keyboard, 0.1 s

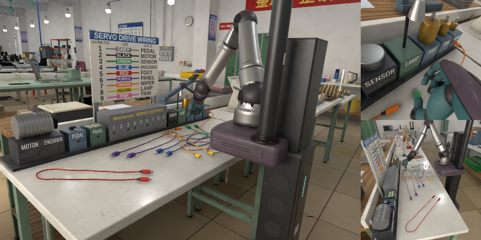R 54 333 1378, -36 93 8, 20 0 98, 15, tips 17 26 106, 17 68 108, 6 43 74, -10 40 66, -22 39 60. Base. Camera 403, 1 25 97, 100 -4 0

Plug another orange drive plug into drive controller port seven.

> a4 f10 s5 q1 x1
